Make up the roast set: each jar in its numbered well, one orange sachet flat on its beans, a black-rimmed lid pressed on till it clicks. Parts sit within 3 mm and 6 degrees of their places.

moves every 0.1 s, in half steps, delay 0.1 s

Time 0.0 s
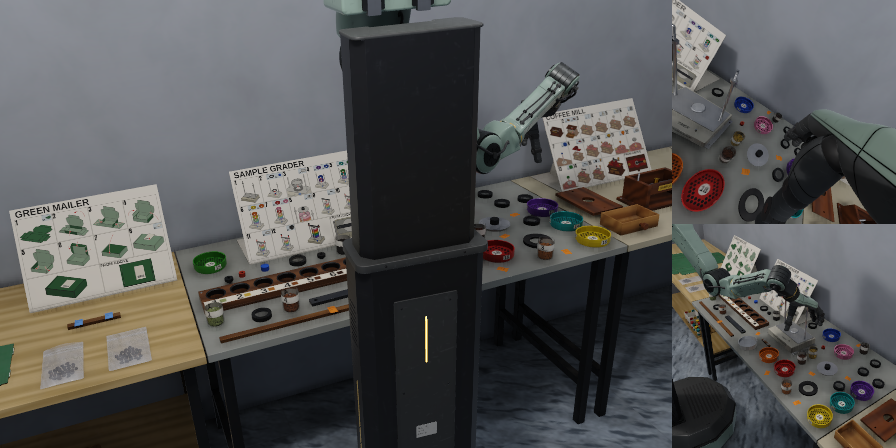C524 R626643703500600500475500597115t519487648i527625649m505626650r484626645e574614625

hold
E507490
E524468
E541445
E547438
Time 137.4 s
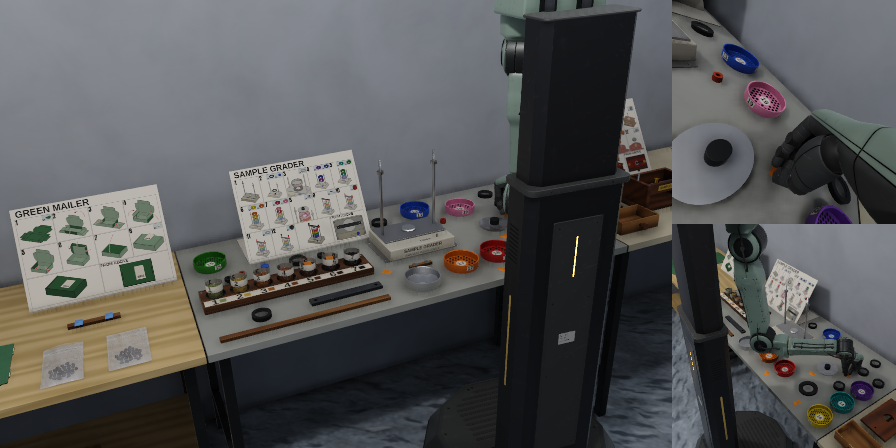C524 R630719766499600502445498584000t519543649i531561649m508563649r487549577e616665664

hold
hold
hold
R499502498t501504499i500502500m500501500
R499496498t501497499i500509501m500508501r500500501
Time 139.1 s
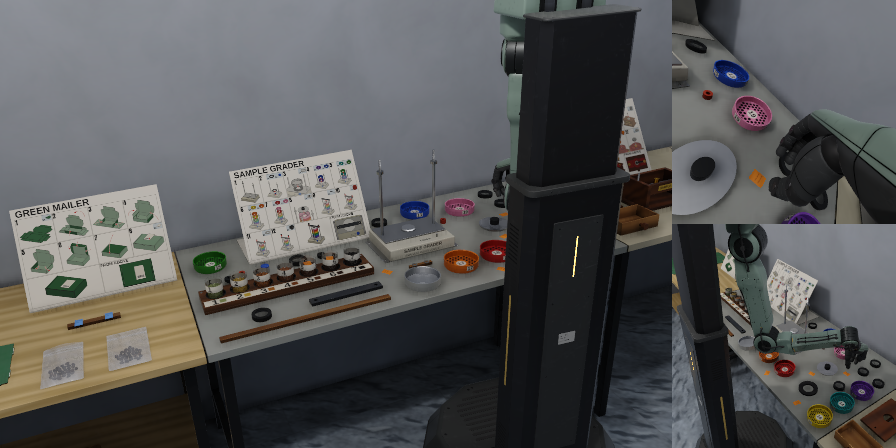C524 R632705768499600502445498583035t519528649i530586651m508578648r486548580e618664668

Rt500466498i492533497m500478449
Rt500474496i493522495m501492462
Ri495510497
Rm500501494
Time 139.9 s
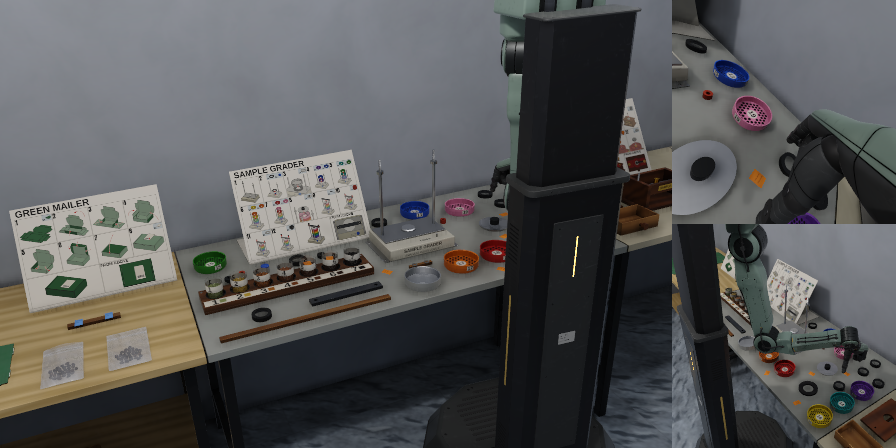C524 R632705768499600502446498584077t519491648i519622649m507552590r486548580e618664668

R499504496502518499500t500511500i500493500
R499514496503518500500t500511500i500494499
R498520494501516502500t500510499i500495498
R499518496500512500500t500510495i500495499
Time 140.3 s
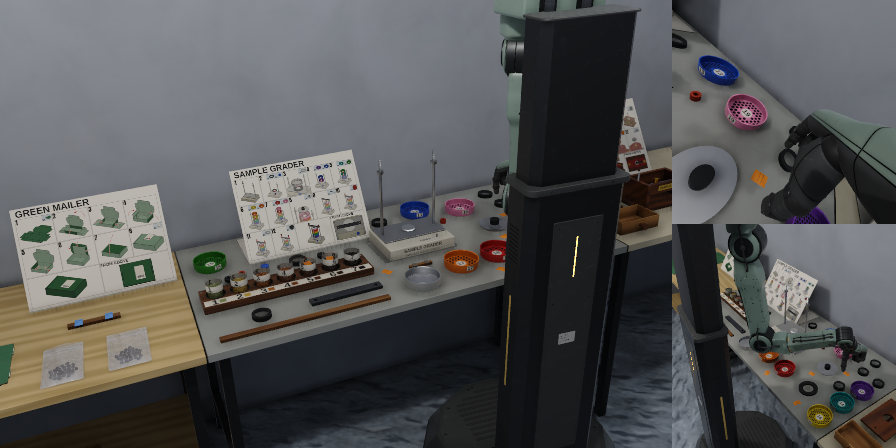C524 R631706767499600502457497590056t519506648i520610650m507552590r486548580e616665664

R499510498t501511488i500493500
Rt502511482i500491495
Rt502506487i500489489
R502500499t501505492i501490485
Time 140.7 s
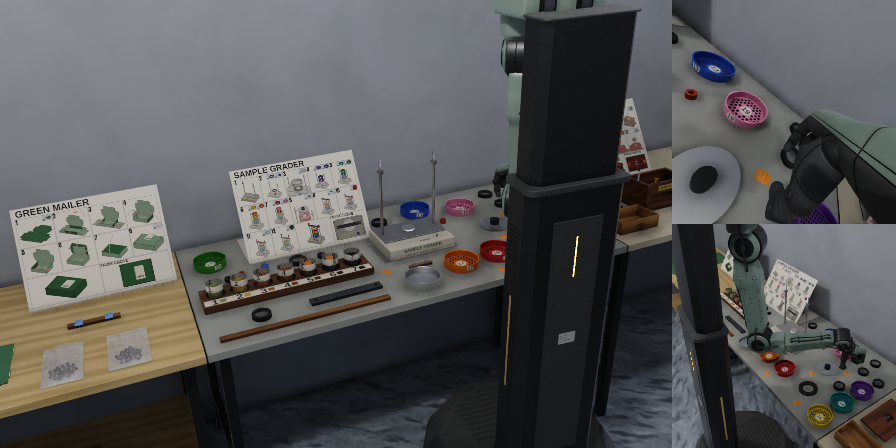C524 R631708767499600503460497592035t521521633i520599647m507552590r486548580e614665662

Rt501507498i502491486
Rt500506499i502492492
Rt500502500i501491497
Rt500502499i500497499
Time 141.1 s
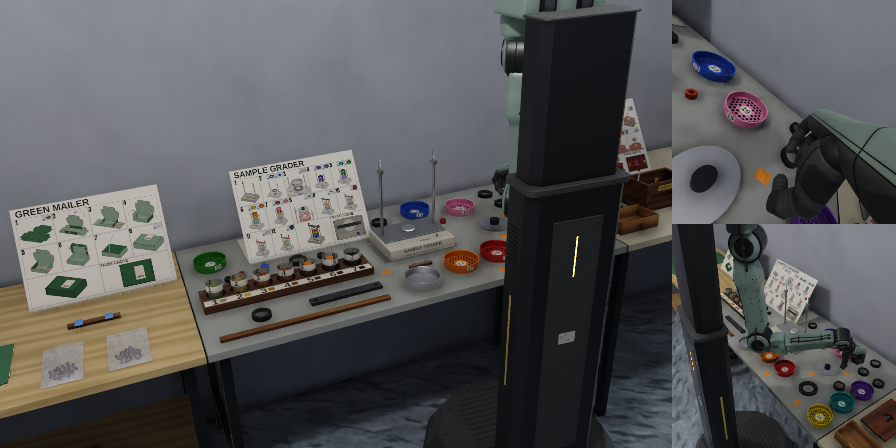C524 R631708767499600503460497592022t522528629i522587631m507552590r486548580e614665662

Rt500503500i500496500
Rt500499499i501495499m500500499r500500499
Rt501505498i502489496m500500497r500500497
Rt500501500i500499500m501500500r500499500
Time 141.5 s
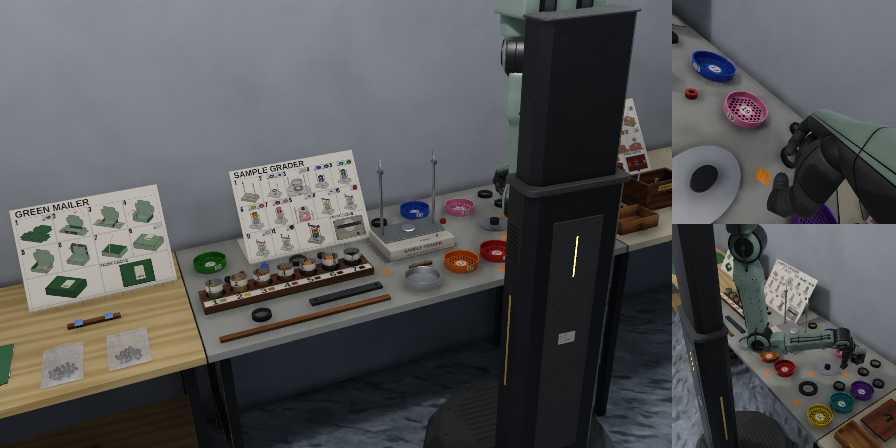C524 R631708767499600503460497592018t522529628i523580630m508552589r486549579e614665662

Rt500502500i500499500m500500501r500500501
Rt500499501i499505502
hold
hold
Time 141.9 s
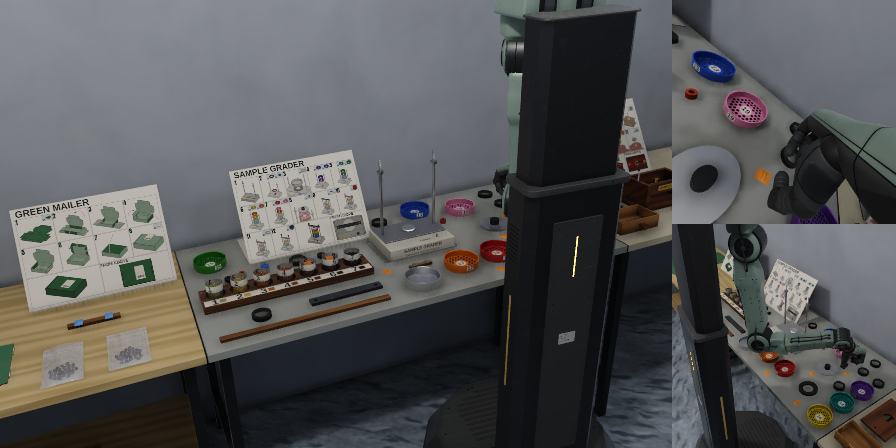C524 R631708767499600503460497592015t522531628i523580630m508552589r486548580e614665662

R497516500
R494540499
R494554499
R496556498
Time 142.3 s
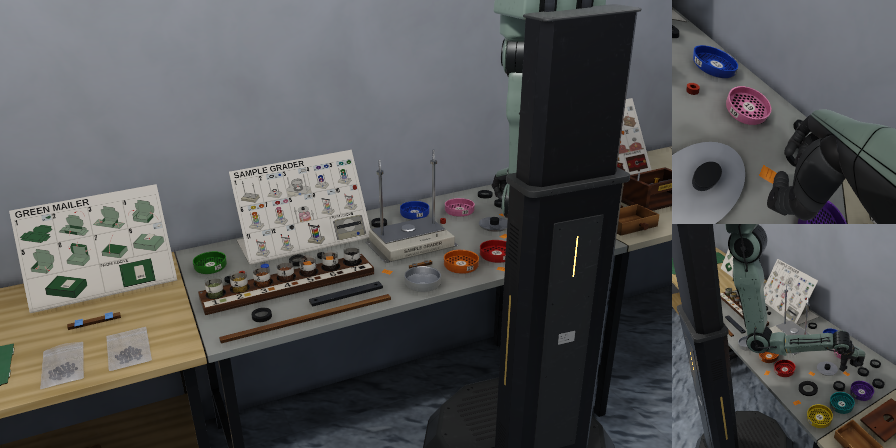C524 R631716767499600502460497592016t522531628i523581630m508552589r486548580e614665661

R497548500
R499534498
R500524500
R500516500
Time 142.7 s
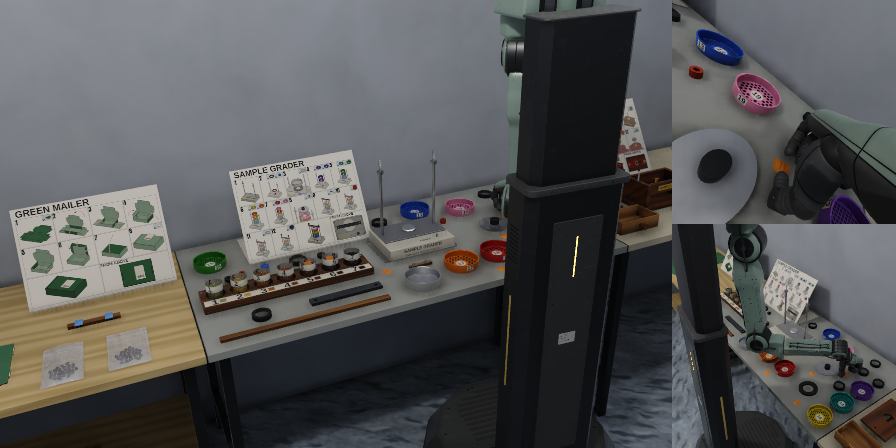C524 R630724766499600502460497592016t522531628i523581630m508552589r486548580e614665660

R500510500
hold
Rt500500501
hold
hold
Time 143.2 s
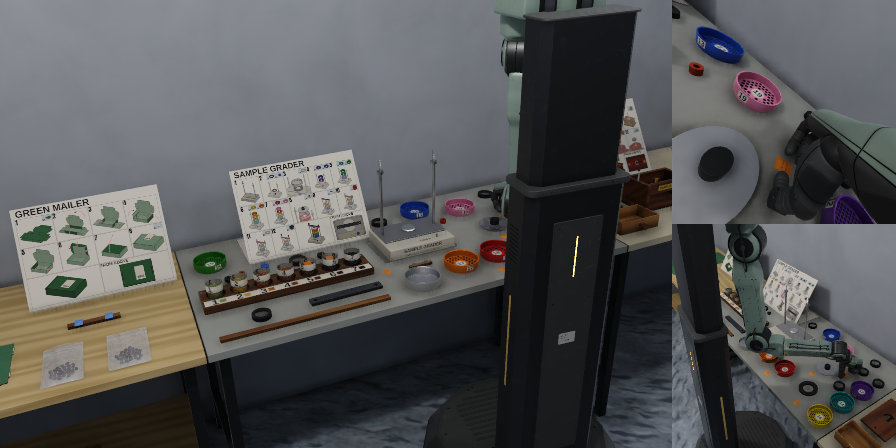C524 R630725767499600503460497592016t522531628i523581630m508552589r486548580e614665660

Rt500503501i500497501
Rt500504501i501496501
Ri501496501
Rt500503500i501495500
Ri500495500
Rt500502500i500496500
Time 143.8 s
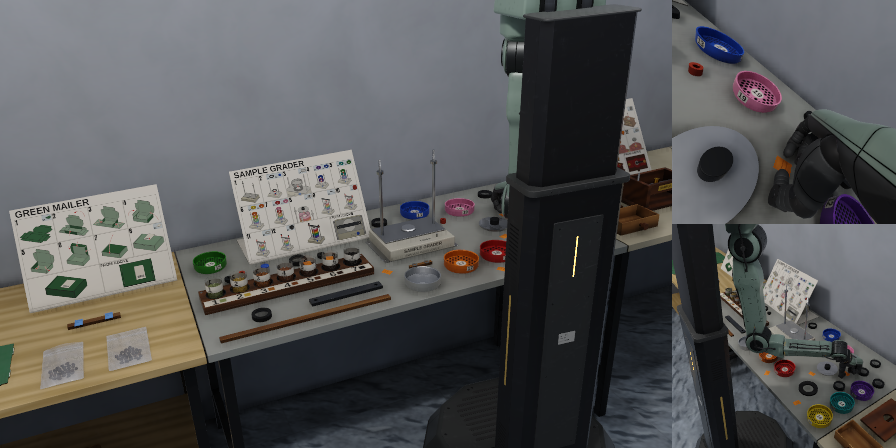C524 R630725767499600503460497592010t523535628i524576630m508552589r486548580e614665660

Rt500503501i500496501
Rt500503501i500496501
Rt500503501i500496501
Rt500503501i501496501
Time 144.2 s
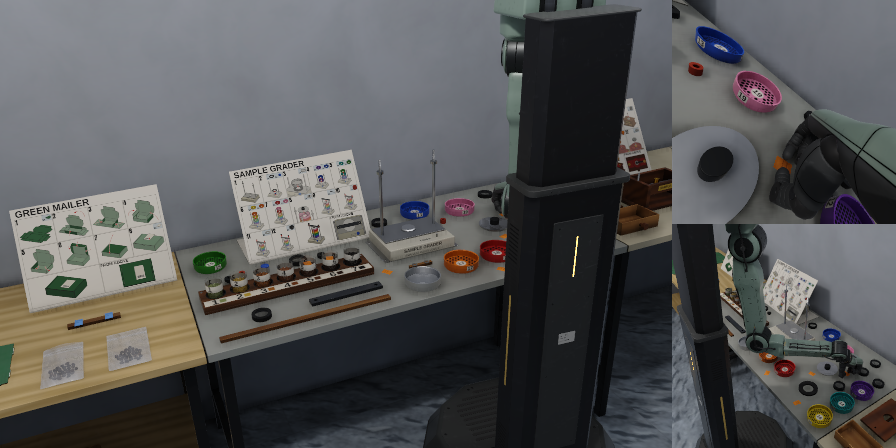C524 R630725767499600503460497592005t522537628i524571630m508552589r486548580e614665660

Rt500500499i500499500
Rt500501499i500499499m500500497r500500497
Rm500500496r500500496
Rt500501500
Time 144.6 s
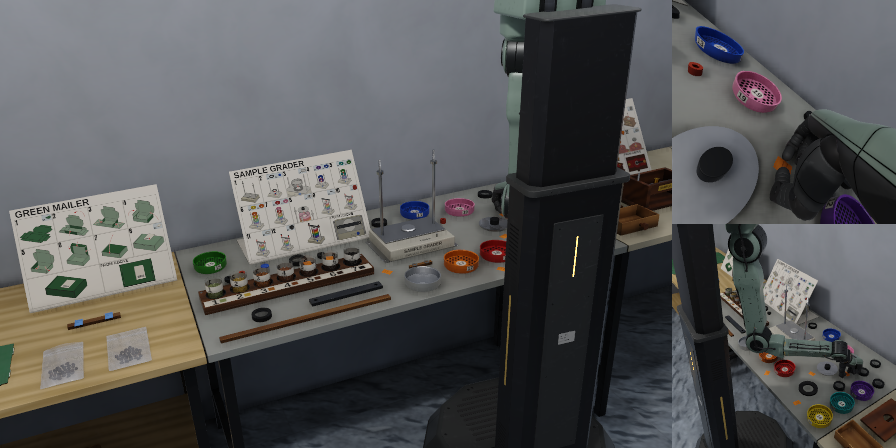C524 R630725767499600503460497592005t522537628i524570630m508552588r486549578e614665660

Rm500500497r500501497
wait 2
R499500498m500500499
R499490498t500500501i500499500
R496472498500498500500m500500501r500500501
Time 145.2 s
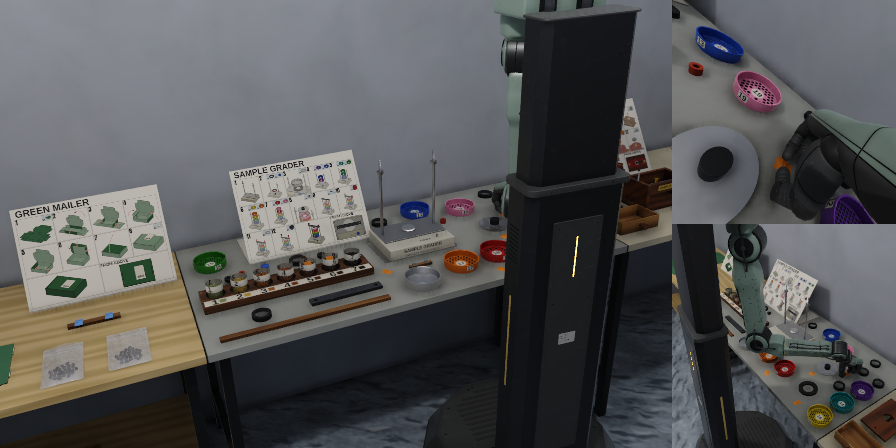C524 R630725767499600503460497592005t522538628i524571630m508552584r486550574e614665660

R490454497501496502500
R475438494501490502500t500501499i500499500m500500502
R456424489500484500500r500499501
R440418488500480500500
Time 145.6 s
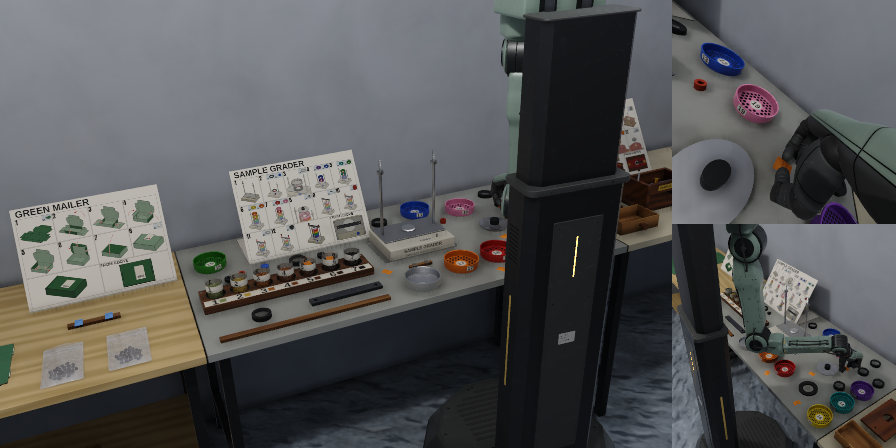C524 R627715766498600503457496590005t522537629i524570630m508552585r486550575e613665660

R430418486501476502500t500501500m500500501r500500501
R426422484500476503500r500500501
R424426484498476501500m500500501
R418430483498476501500r500500501
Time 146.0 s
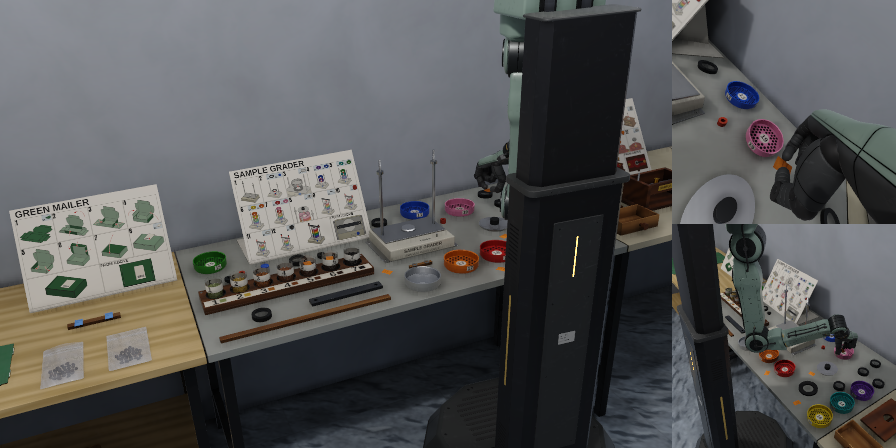C524 R613697763498600504443495582004t522538629i524570630m508552586r486549576e612665659

R412436482500476503500m500500501
R408444483500476503500
R404450481500476503500
R400456479498476501500
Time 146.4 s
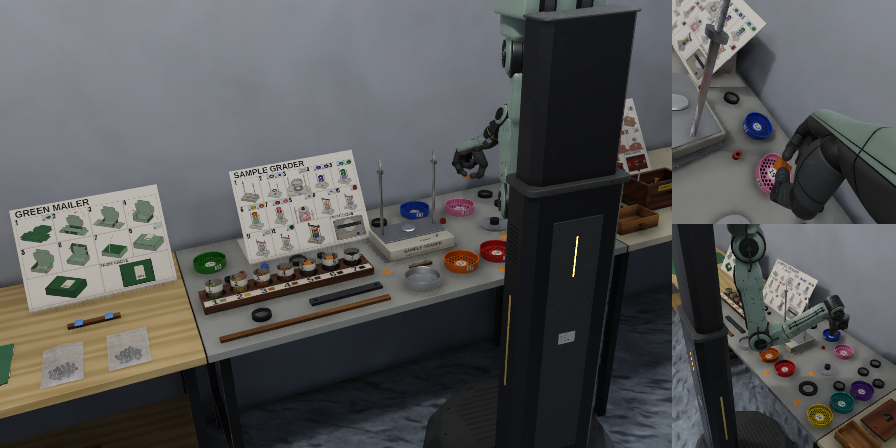C524 R594683759497600504429495570004t522538629i524570630m508552586r486549577e612665662

R397462479498476501500
R396468480498476501500
R396472477498476501500
R395476476498478501500
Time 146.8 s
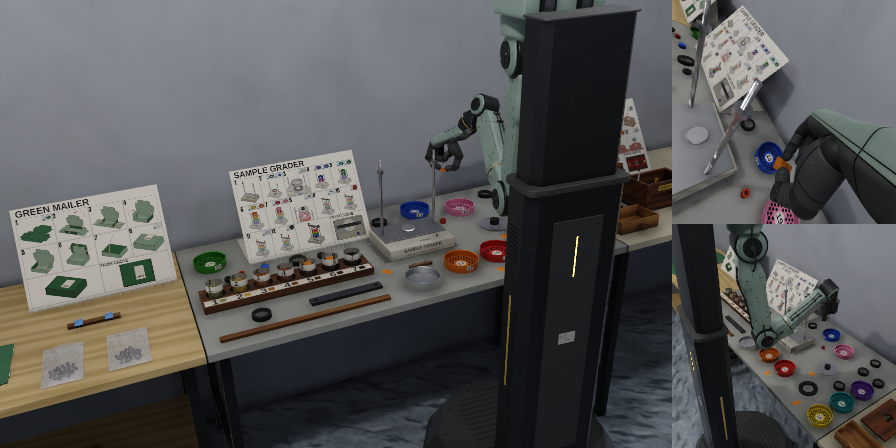C524 R571674754498600503417496556004t522538629i524570630m508552587r486549577e609664668

R394480471497478500500
R393486467497478500500
R393490464497478500500
R396492462498480497500
